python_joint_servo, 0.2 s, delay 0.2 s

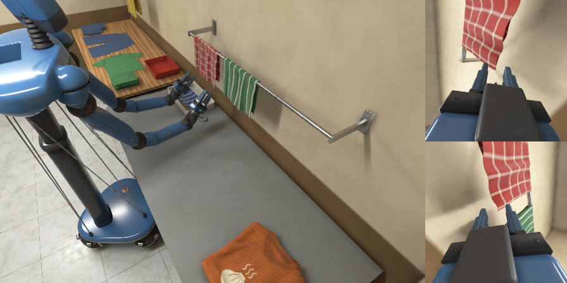R joints -9 23 64 0 46 -90, 726 -114 317, 72 11 68, -67 -11 73, 42. L joints -9 23 66 0 44 -90, 728 108 328, 72 -12 68, 67 -11 -73, 36. Torso joints 677. Base. Camera 135 -1213 1133, 35 62 -70, 87 -50 -1
right.servo_j([-0.157, 0.399, 1.114, 0.005, 0.805, -1.576])
right.gripper.move(0.042)
left.servo_j([-0.164, 0.403, 1.143, -0.004, 0.772, -1.571])
left.gripper.move(0.036)
torso.move(0.677)
base.move(0.000, 0.000, 0.000)

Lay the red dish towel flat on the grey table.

right.servo_j([-0.154, 0.454, 1.079, 0.002, 0.818, -1.571])
left.servo_j([-0.162, 0.480, 1.070, 0.007, 0.793, -1.578])
